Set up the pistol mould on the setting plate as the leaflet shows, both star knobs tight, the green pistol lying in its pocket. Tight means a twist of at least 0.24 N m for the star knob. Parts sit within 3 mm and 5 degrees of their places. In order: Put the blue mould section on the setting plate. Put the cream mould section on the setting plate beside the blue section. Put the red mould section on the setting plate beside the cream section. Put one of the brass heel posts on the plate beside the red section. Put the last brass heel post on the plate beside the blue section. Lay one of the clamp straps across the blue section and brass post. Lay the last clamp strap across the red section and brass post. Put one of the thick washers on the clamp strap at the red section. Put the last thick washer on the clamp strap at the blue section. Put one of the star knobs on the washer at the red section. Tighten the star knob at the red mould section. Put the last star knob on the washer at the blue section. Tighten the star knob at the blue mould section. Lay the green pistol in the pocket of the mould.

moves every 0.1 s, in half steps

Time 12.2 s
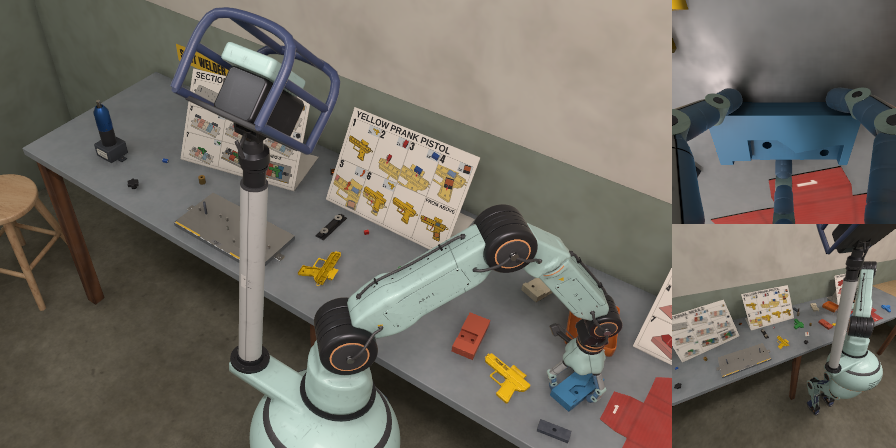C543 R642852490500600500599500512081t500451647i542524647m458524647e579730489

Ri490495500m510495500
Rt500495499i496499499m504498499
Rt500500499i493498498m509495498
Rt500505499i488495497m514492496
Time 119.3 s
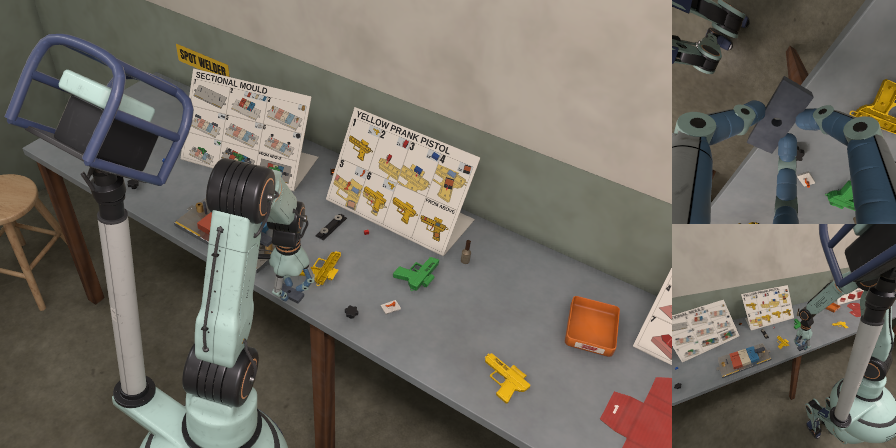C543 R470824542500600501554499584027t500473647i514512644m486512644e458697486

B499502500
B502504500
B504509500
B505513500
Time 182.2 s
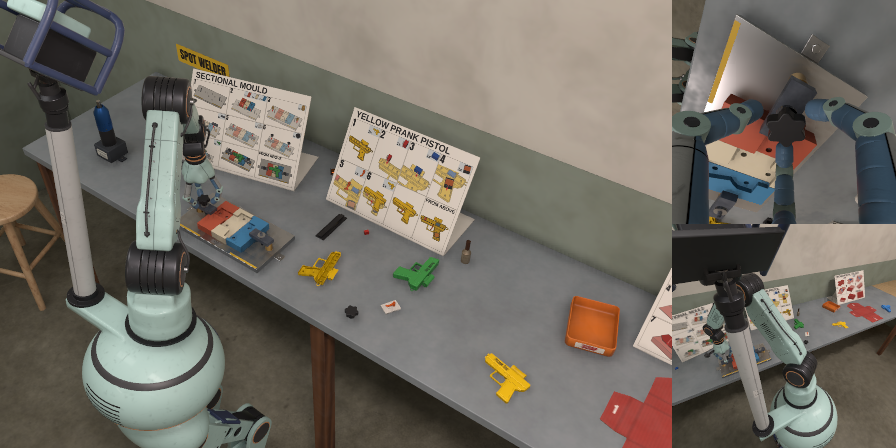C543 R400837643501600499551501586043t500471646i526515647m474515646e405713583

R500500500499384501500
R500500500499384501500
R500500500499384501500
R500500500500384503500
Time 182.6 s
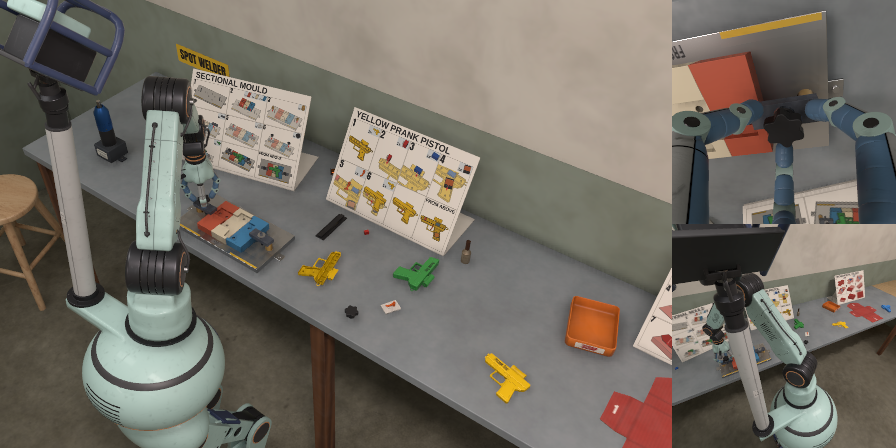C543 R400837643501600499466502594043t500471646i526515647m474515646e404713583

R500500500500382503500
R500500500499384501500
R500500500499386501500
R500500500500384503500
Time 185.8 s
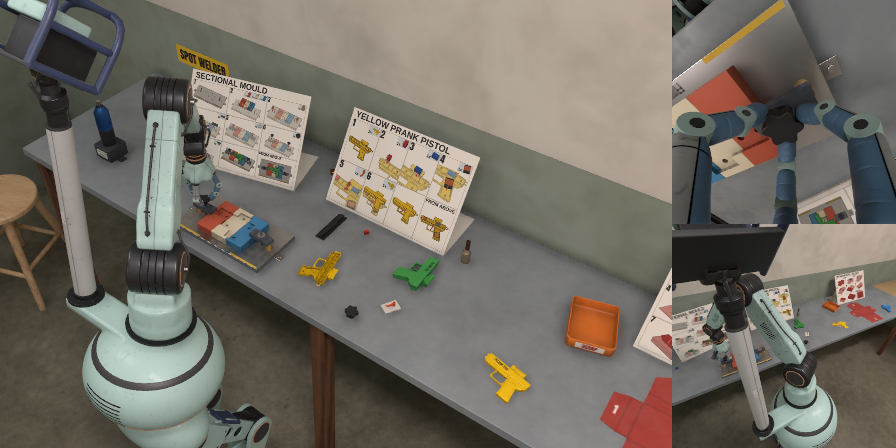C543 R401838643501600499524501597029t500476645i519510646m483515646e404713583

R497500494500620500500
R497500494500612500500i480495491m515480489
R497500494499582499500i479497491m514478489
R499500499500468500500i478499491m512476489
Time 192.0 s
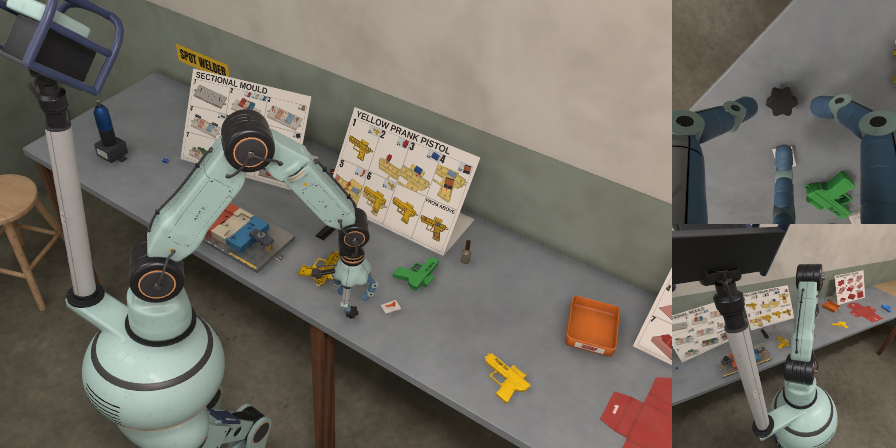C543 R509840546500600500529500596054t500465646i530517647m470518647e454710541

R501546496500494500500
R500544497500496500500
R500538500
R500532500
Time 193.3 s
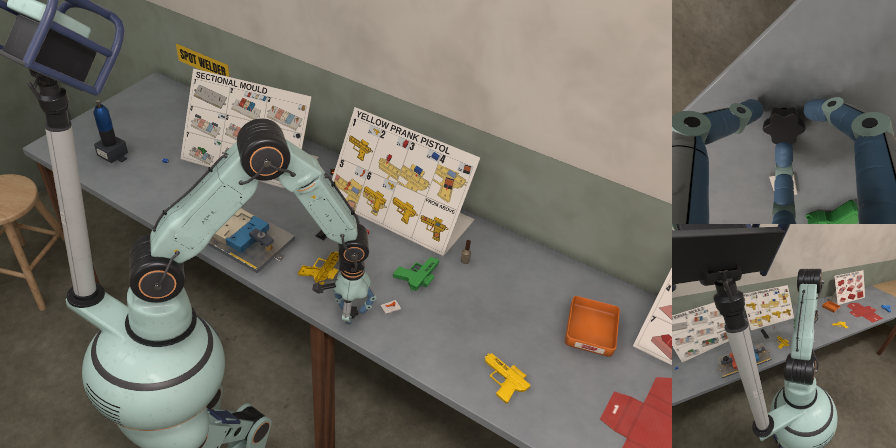C543 R509851545500600500527500596041t500471646i524514647m475515647e461717542

Rt500504500i495497500m504497500
Rt500504500i495497500m504497500
Rt500504500i495497500m504497500
Rt500504500i499500500m501500500
Rt500503499i494497498m505497498
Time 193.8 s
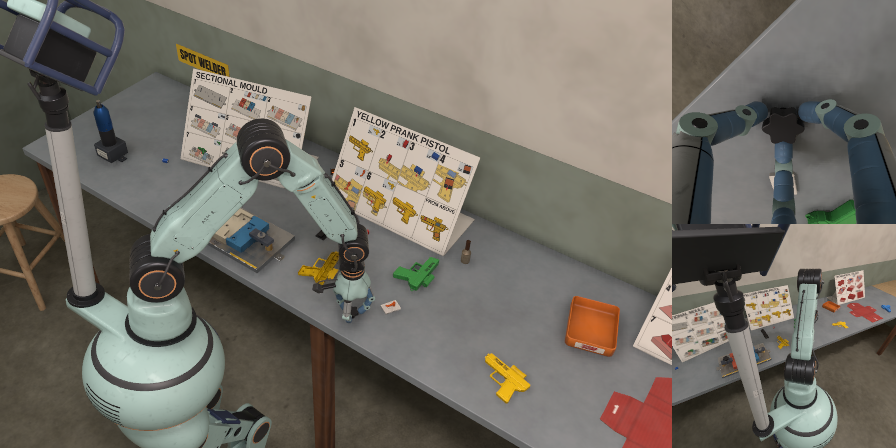C543 R509851545500600500527500596033t500475647i521512647m478512647e461717542

Rt500507497i489494495m511494495
Rt500510495i485491492m515491492
Rm515492493
hold
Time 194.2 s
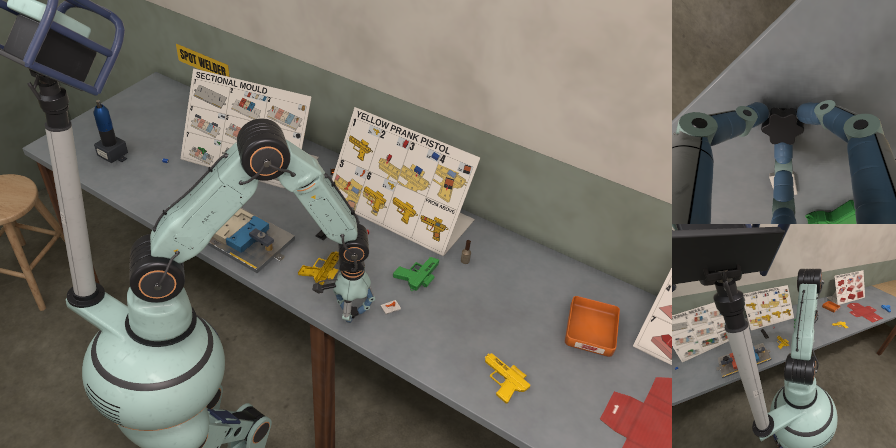C543 R509851545500600500527500596031t500476646i519511646m479511646e461717542

Ri487493494m514493494
hold
hold
R500496500
R500488500
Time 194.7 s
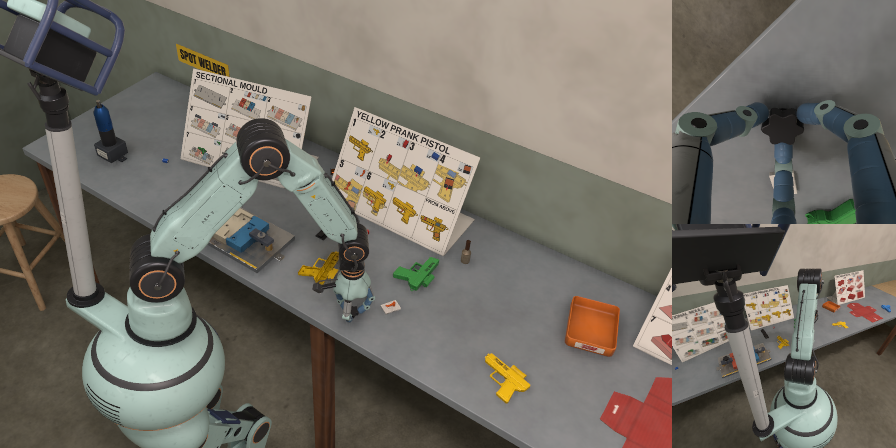C543 R509851546500600500527500596031t500476646i519511646m479512646e461716542

R500466500
R499442501
R496414504500496500500
R489400512500486500500
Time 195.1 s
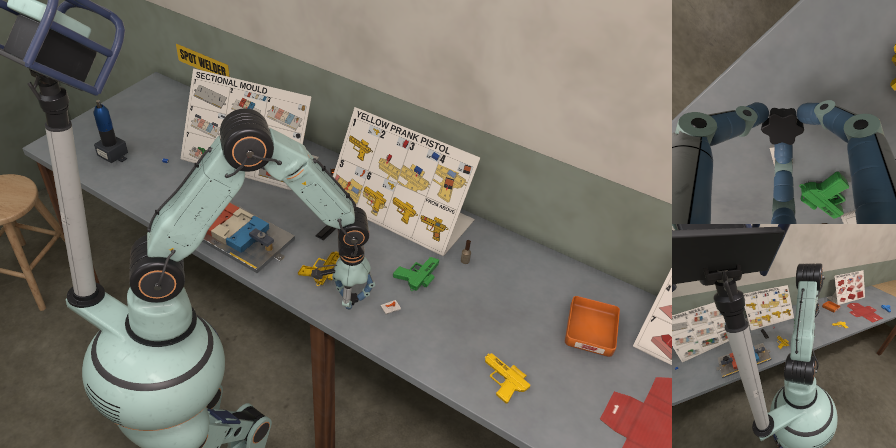C543 R509835546500600500524500597031t500476646i519511646m479511646e453709541

R469412534500460500500
R445438556499434501500
R433468569499420501500
R430490572500414500500
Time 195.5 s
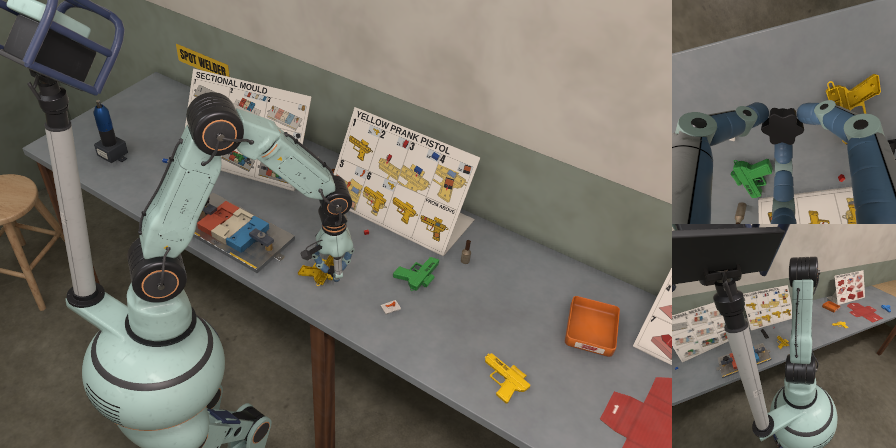C543 R496824559501600499473501596031t500476646i519511646m479512646e438701542

R430500569501414501500
R430502569500416503500
R430504569500418503500
R431504570501416501500
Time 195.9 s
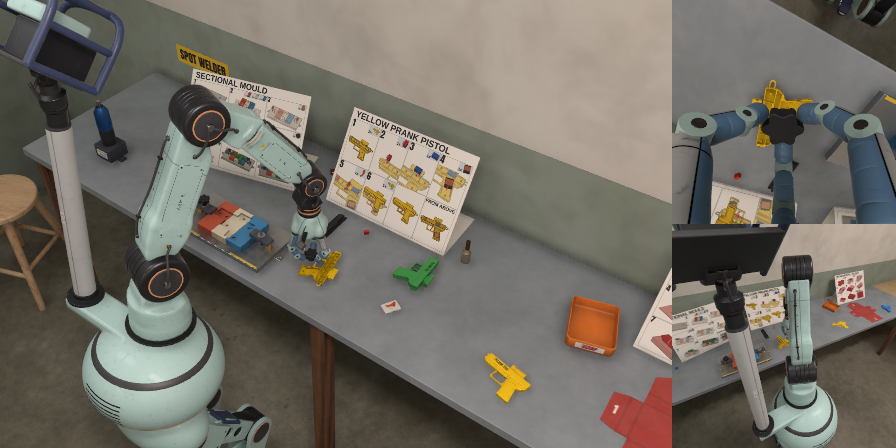C543 R481824574500600499421501561031t500476646i519511646m479512646e430698546

R431504570501416501500
R429504570501416501500
R429504570501416501500
R430504569501416501500
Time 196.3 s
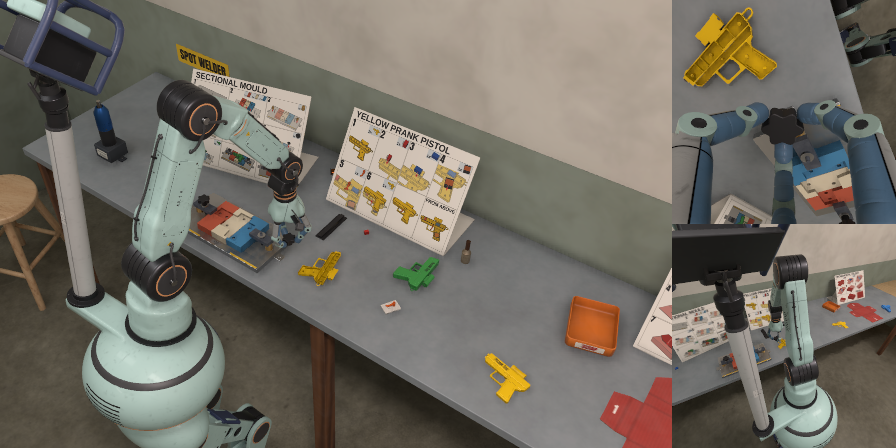C543 R465825590501600499400501500031t500476646i519511646m479512646e424698550

R430504572501414501500
R430504572501414501500
R431508570500418503500
R438516563500426503500
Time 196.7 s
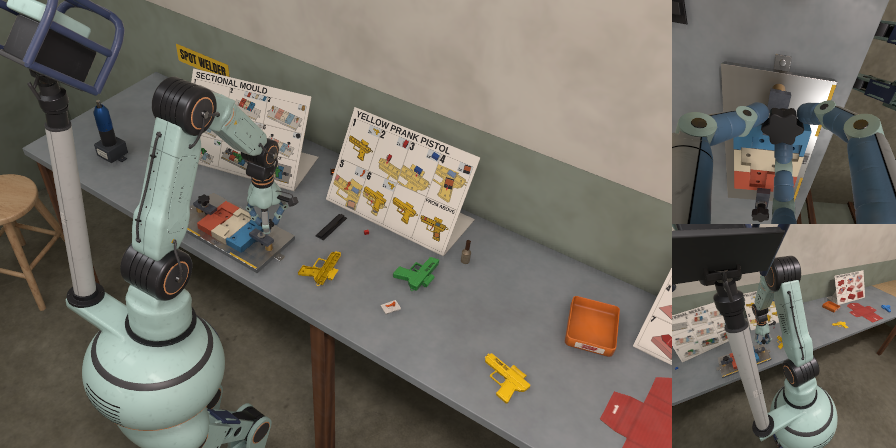C543 R450827605501600499420500440031t500476646i519511646m479512646e421699555

R457528542503450503500
R479536522503476503500
R493526507501492501500
hold
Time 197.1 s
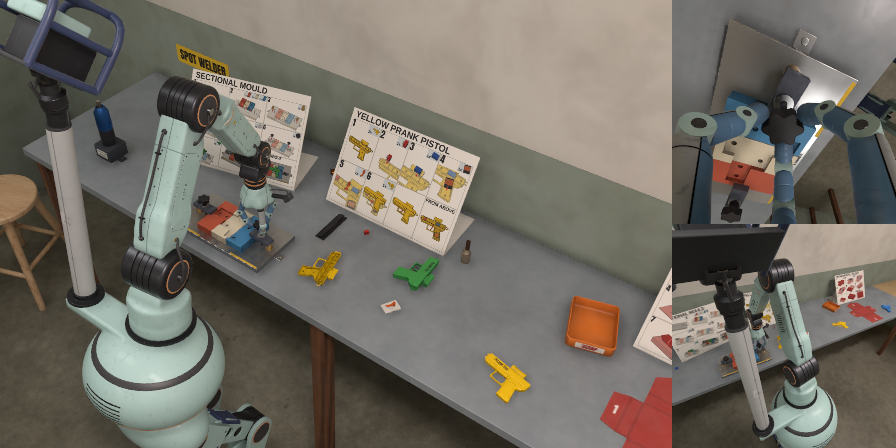C543 R445833609500600499432500427031t500476646i519511646m479512646e421702562

hold
R501500499500500500500
hold
R500502500
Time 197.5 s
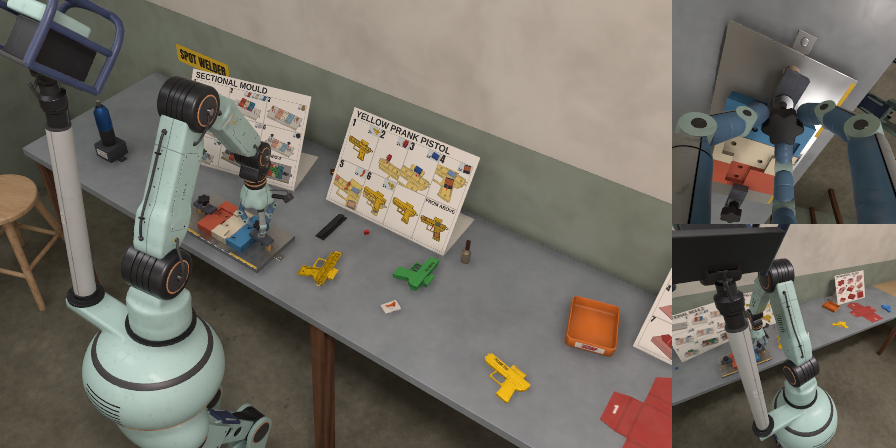C543 R446833609500600499432500427031t500476646i519511646m479512646e421702561

R501510499
R503516500
R503512500
hold
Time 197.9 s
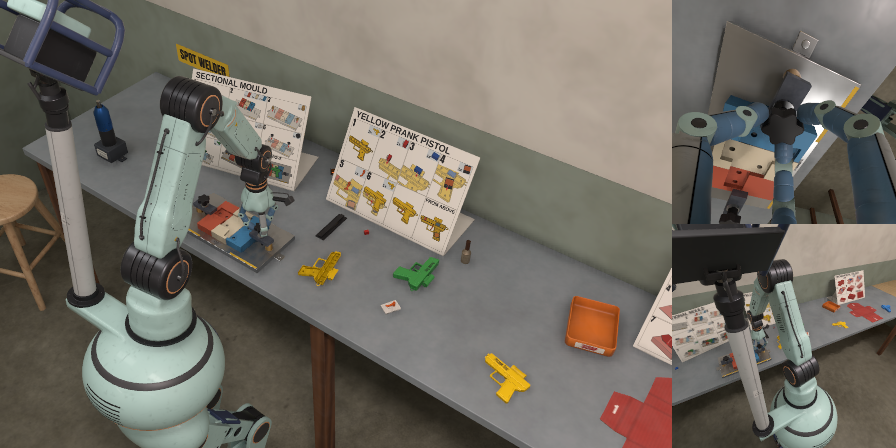C543 R446835609500600499432500427031t500476646i519511646m479512646e422703563

hold
hold
R500500500501500499500
R499502501
R497504500
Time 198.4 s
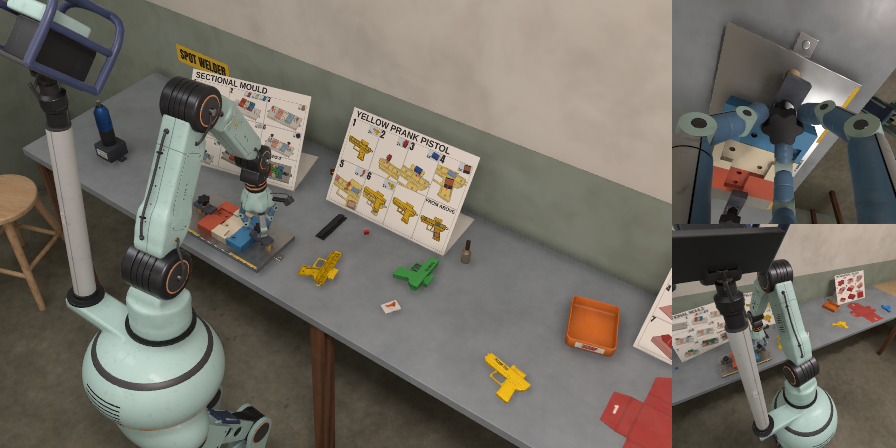C543 R446835609501600500432501427031t500476646i519511646m479512646e422703563

R499508499
R500508500
hold
hold
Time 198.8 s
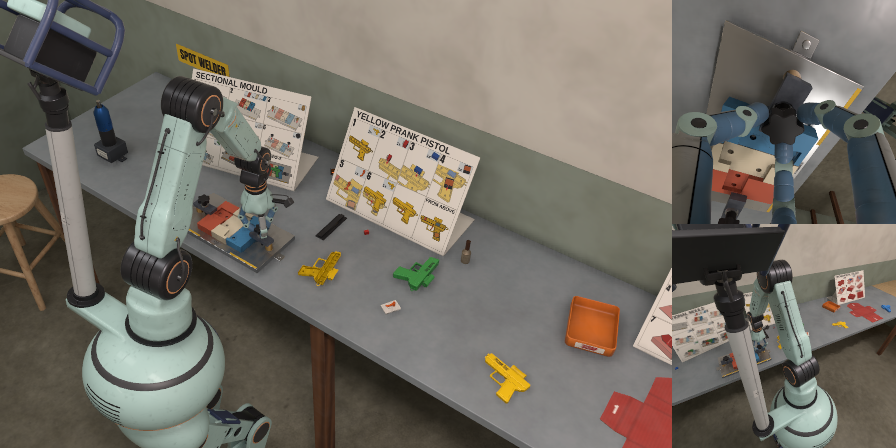C543 R446836609501600500432500427031t500476646i519511646m479512646e423703564

R500500500500508500500
R500502500500546500500
R500502500500586500500m513492494
R500502500500602500500
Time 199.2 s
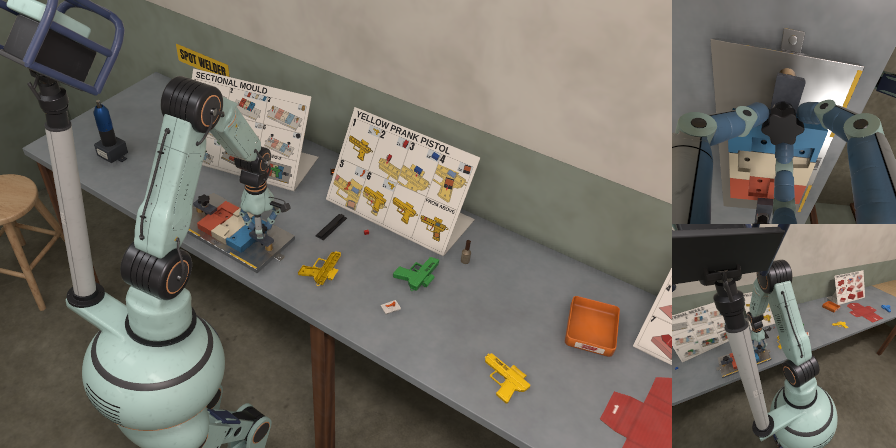C543 R446837609501600500411501454031t500476646i520510646m480512646e423703564

R500502500500608500500
R500502500501610499500
R500502500501608499500
R500502500501608501500
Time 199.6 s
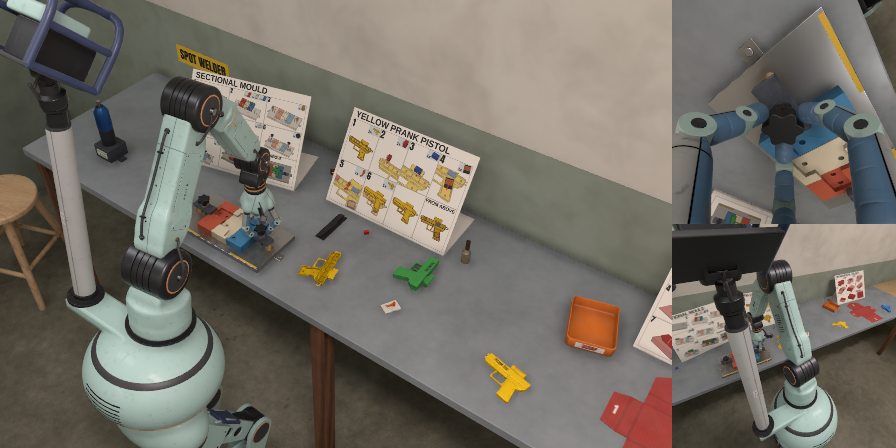C543 R445837609501600500406501534031t500476646i520510646m480512646e422703564

R501502499501608501500
R501502499500606500500m512491494
R500502500499606501500
R501502499500610500500
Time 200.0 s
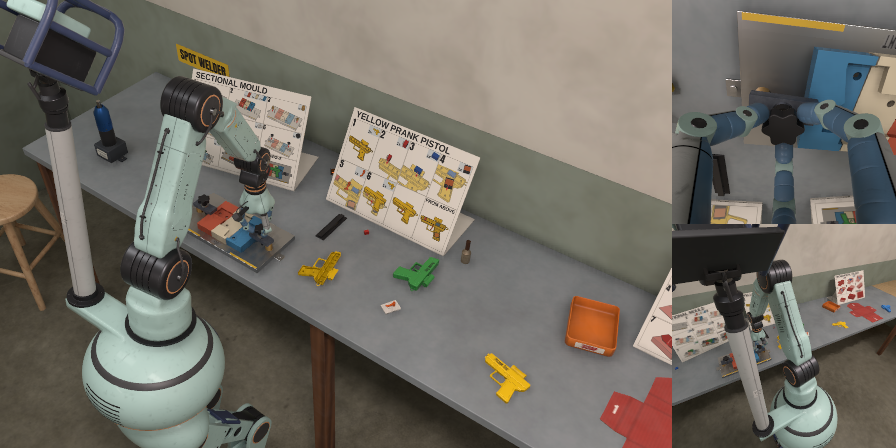C543 R445837609501600500460500592031t500476645i520511646m479512646e423703564

R501502499500610500500
R501502499500608500500
R501502499500608500500
R500502497500608500500
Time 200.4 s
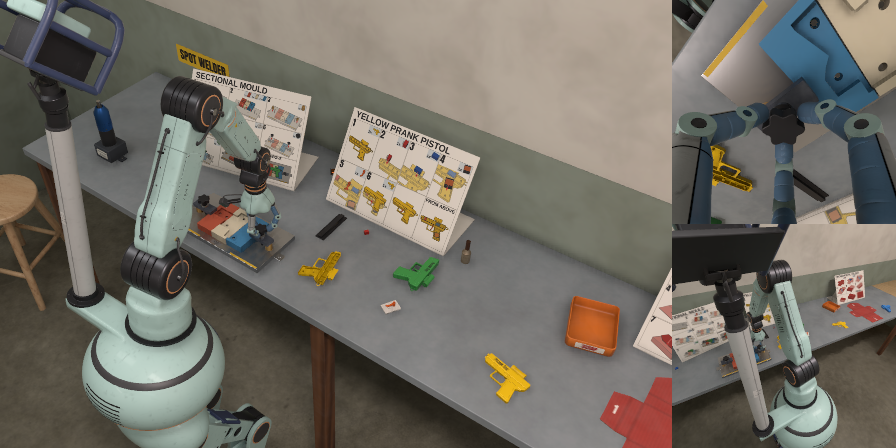C543 R446837610501600500542499591031t500476645i520511646m480512646e423703564

R500502497500606500500
R500502497501608501500
R500502497501608501500
R500502497500610500500
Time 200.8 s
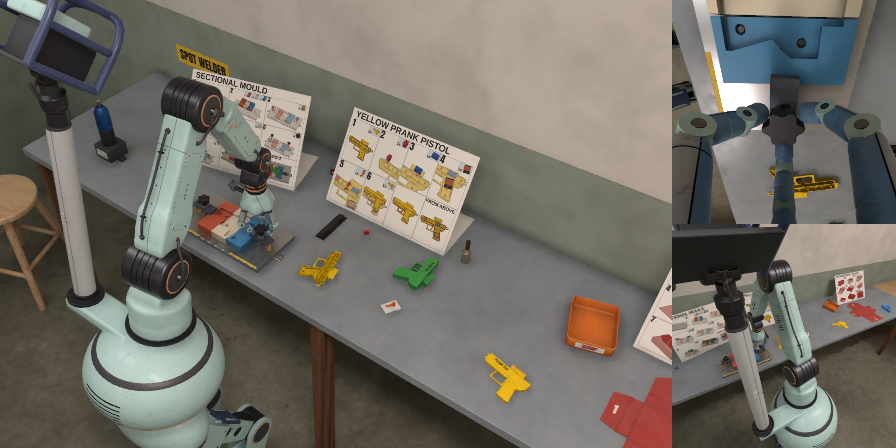C543 R446837610501600501595499532031t500476645i520511646m480512646e423703564

R500502497499610501500
R500502497500610500500
R499502499500608500500
R499502499500608500500i485494494m512490494
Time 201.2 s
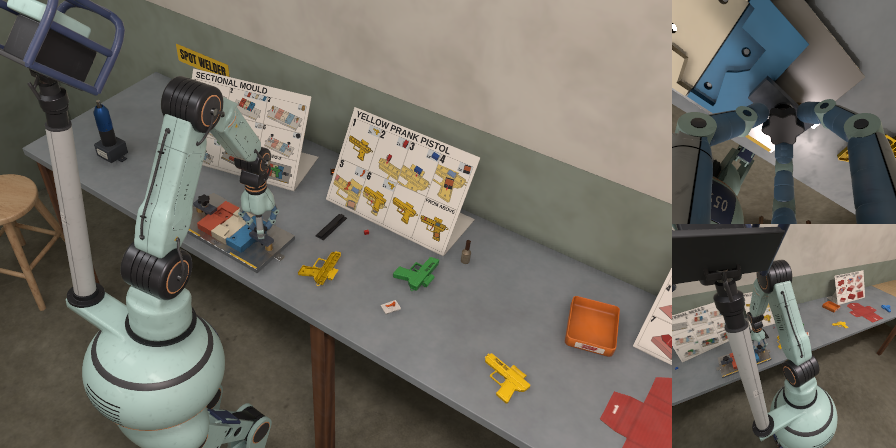C543 R446837609501600501587499451031t500476645i520511646m480512646e423703564

R499502499500608500500
R499502499500610500500
R499502499500610500500
R499504499501610501500
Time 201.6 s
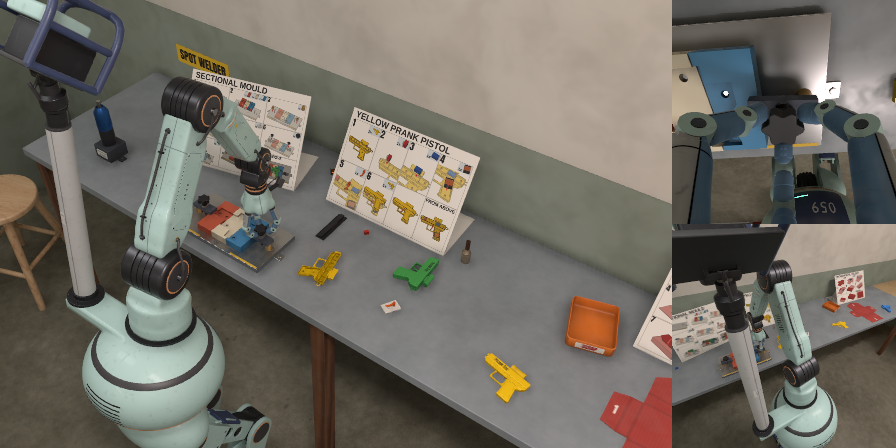C543 R446837609501600500523500403031t500476646i520511646m479511646e423703564

R499502499501602501500t500507498i489495496m509493496
R497502500500560500500t500502499i496498499m503498499
R499502501500514500500t500499500i501501500m499501500
R500502500500492500500t500497500i502502500m497502500
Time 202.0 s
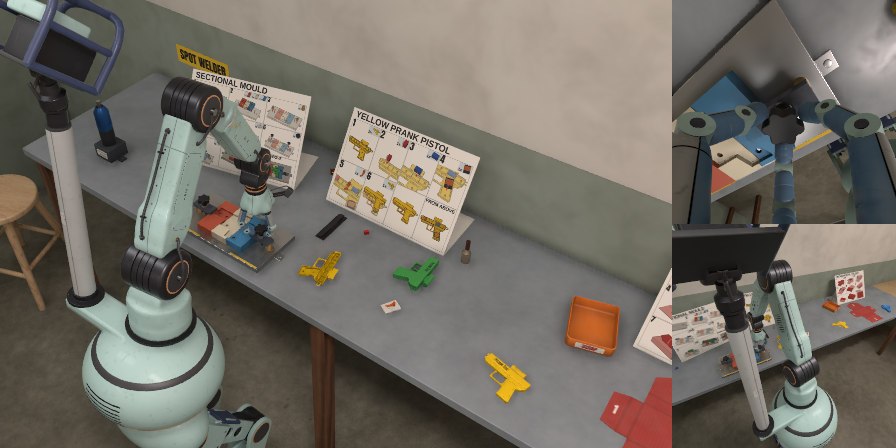C543 R446837609501600501477501403033t500475646i521511647m479512646e423703564

R500502500500480500500t500496500i503502500m496502500
R499502501499448501500
R500500500500414500500t500499500i504502500
R500498500500400500500i503502500m499501500
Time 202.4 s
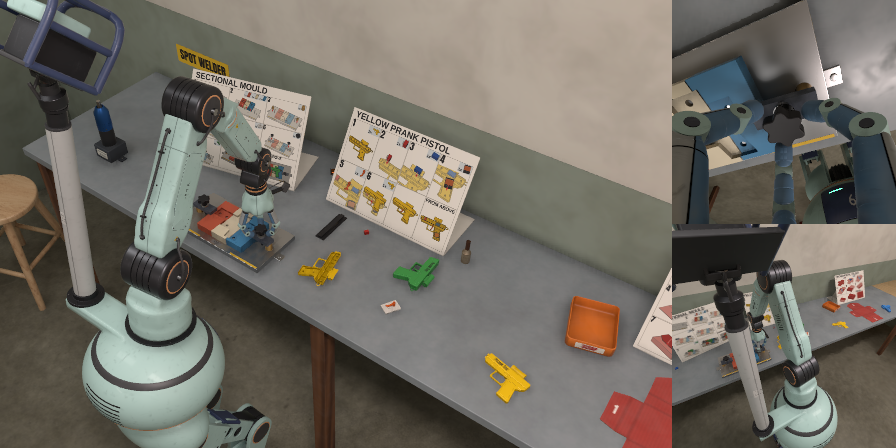C543 R446837609500600501515500401040t500471646i524513647m475514646e423704564

R500496500499394499500t500500501m499501500
R500498500500396500500t500499501
R500498500500398500500
R500500500500398500500
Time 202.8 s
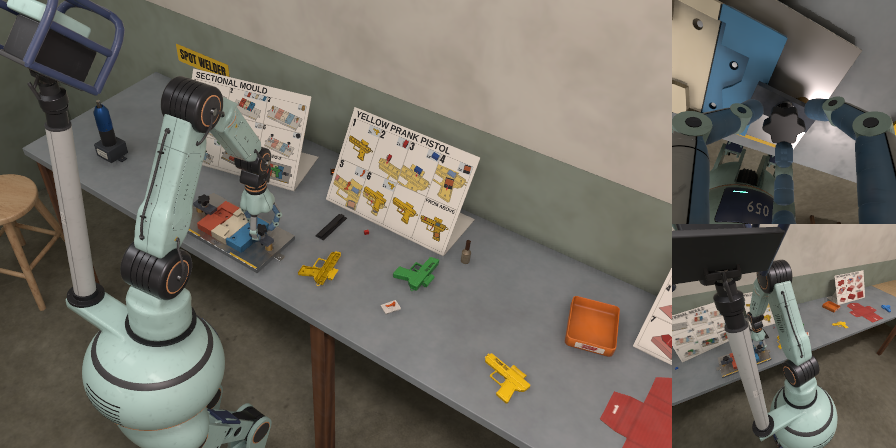C543 R446837609501600500575500434043t500471647i526515647m474515646e423703564

R500500500500396500500
R500500500500396500500
R500500500500396500500
R500500500500398500500
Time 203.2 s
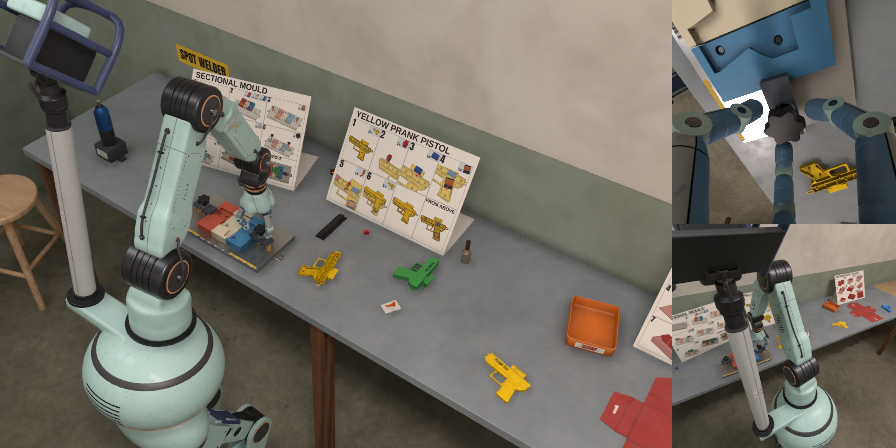C543 R446837609501600501599499517043t500470647i526515647m474515646e423703564

R500500500499396499500
R500500500499396499500
R500500500500394500500
R500500500499396501500
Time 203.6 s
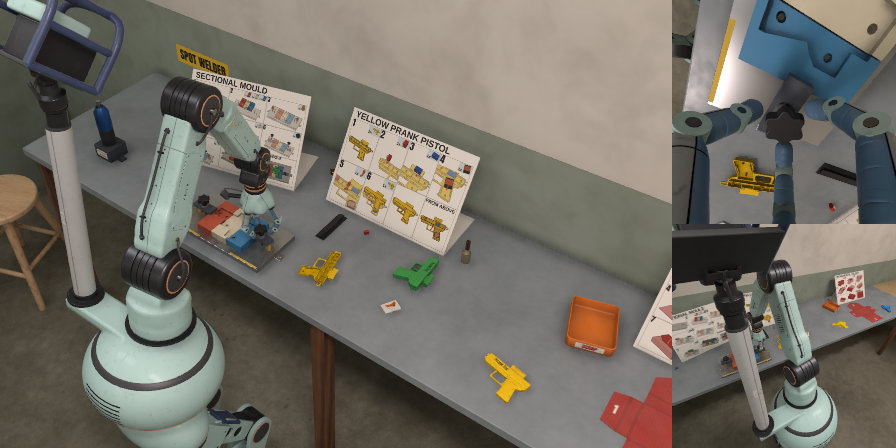C543 R446837609501600501557499582043t500470647i526515647m474515646e423703564

R500500500500396500500
R500500500500398500500
R500500500499398499500
R500500500499396499500
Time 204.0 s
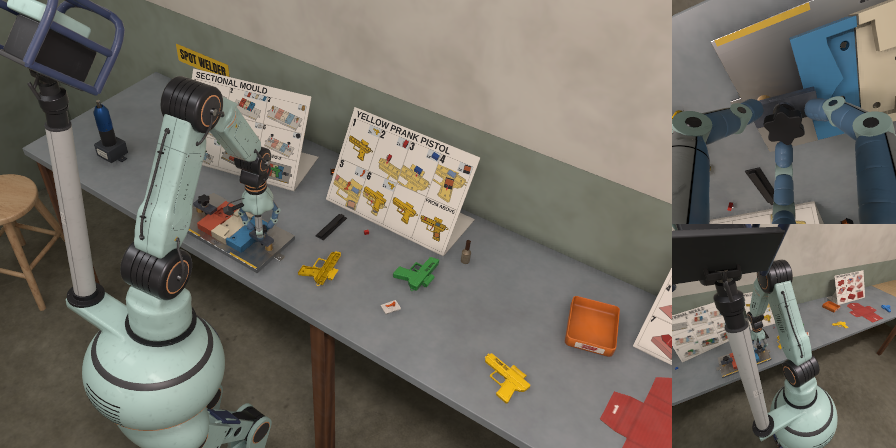C543 R446836609501600500482500598043t500470647i526515647m474515646e423703564

R500500500500394500500
R500500500500394500500
R500500500500398500500
R500500500500398500500
